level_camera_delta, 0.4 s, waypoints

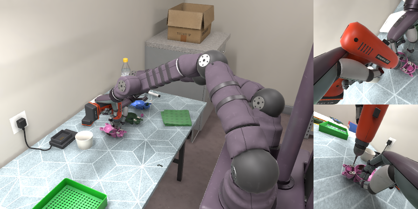R -182 795 1156, -13 91 -39, -77 -34 -54, 0, tips 15 36 139, 23 49 140, 6 50 140, -9 36 58, -23 36 52. L -225 672 1036, -24 97 -8, 73 12 -67, 0, tips 57 -42 128, 17 -18 84, 5 -24 73, -8 -21 68, -19 -20 78. Camera 1505, 1 50 87, 100 -2 0

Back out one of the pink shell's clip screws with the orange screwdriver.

R501504500500500500500t500523491i497487493m499488494r500500500l500500500 L500489501500500500500t515490489i499502495m499496497r499497497l501501494
